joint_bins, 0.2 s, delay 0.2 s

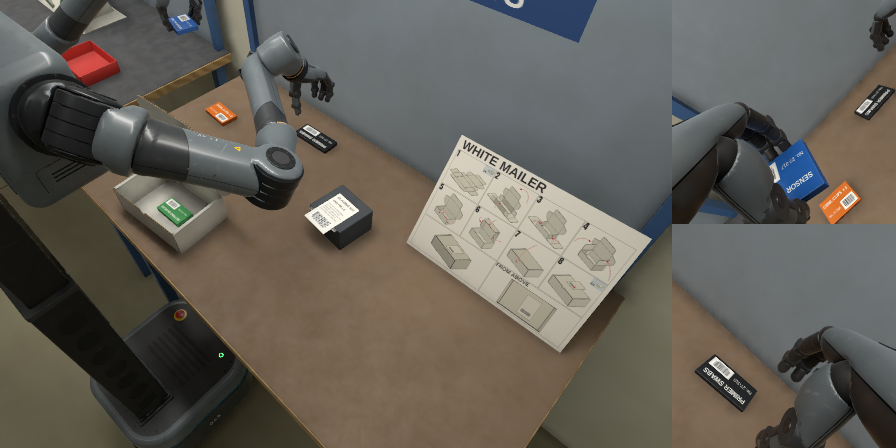R joints 43 50 -52 107 34 -69 56, 626 -139 1069, -1 0 -100, 100 10 -1, 65, tips 17 6 123, 27 87 125, 6 88 124, -16 88 121. L joints 23 42 -10 132 42 -98 28, 526 204 1206, 1 0 -100, -96 27 -1, 53, tips 17 -11 123, 27 -80 124, 6 -81 125, -16 -81 121. Torso joints 816. Base. Camera -76 -866 1811, 47 42 -78, 66 -75 0

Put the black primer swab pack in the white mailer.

137 102 117 86 119 142 135 198 128 127 128 128 129 128 128 129 128 128 130 128 128 128 128 128 128 128 128 103 128 128 128 128 128 128 128 128 128 128 128 128 128 128 128 128
